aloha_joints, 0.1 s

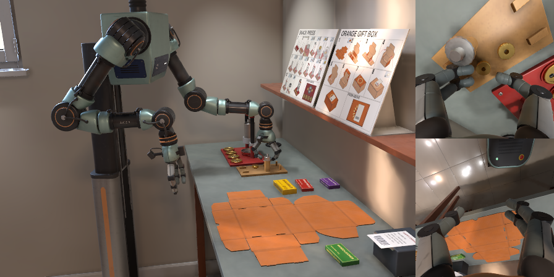R joints -45 6 137 4 -84 -85, 216 -249 127, 14 0 -99, 0 100 0, 74, tips 0 -46 145, 12 45 147, -12 45 147. L joints 20 6 65 6 -85 -28, 518 291 45, 0 0 -100, -90 43 0, 34, tips 0 26 129, 12 -25 131, -12 -25 131. Torso joints 937. Base. Camera 513 -1608 645, -13 96 -25, 99 13 -4
[0.344, 0.112, 1.140, 0.107, -1.488, -0.495, 0.27, 0.000, 0.026, 0.129, 0.012, -0.025, 0.131, -0.012, -0.025, 0.131, -0.782, 0.111, 2.390, 0.070, -1.465, -1.488, 0.59, 0.000, -0.046, 0.145, 0.012, 0.045, 0.147, -0.012, 0.045, 0.147, 0.937, 0.000, 0.000, 0.000]

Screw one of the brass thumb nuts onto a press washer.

[0.352, 0.111, 1.103, 0.106, -1.460, -0.498, 0.27, 0.000, 0.026, 0.129, 0.012, -0.025, 0.131, -0.012, -0.025, 0.131, -0.782, 0.111, 2.390, 0.070, -1.466, -1.488, 0.59, 0.000, -0.046, 0.145, 0.012, 0.045, 0.147, -0.012, 0.045, 0.147, 0.937, 0.000, 0.000, 0.000]
